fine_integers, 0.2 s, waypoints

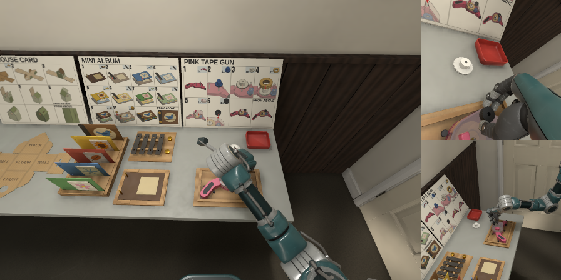R 482 -99 55, -1 0 -100, 71 -70 0, 21, tips 15 28 125, 24 63 126, 7 65 126, -10 40 66, -21 40 59. Base. Head 0 52. Camera 128 -2 685, 62 0 -79, 0 -100 0
48206,-9886,5476,-28969,-12094,86,2102,1514,2821,12472,2393,6304,12575,661,6541,12559,-989,4019,6612,-2111,3953,5912,0,0,0,4,9064

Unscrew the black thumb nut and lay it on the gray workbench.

48201,-9858,5432,-28411,-13328,96,272,1668,4807,11924,2282,5711,12377,553,5675,12256,-989,4019,6313,-2111,3953,5712,9,7,2,-5,9064
